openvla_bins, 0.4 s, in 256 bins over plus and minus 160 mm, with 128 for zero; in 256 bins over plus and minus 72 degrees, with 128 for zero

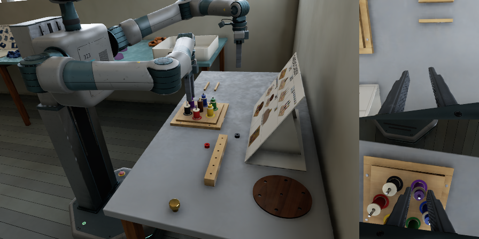R 52 -107 1185, 10 86 50, 33 -50 80, 32. L 301 -287 1274, 10 86 50, 20 -51 84, 42. Base. Camera 583, -10 -86 -50

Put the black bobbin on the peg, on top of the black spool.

125 105 113 128 128 128 65 122 150 104 128 129 129 83 128 128 128
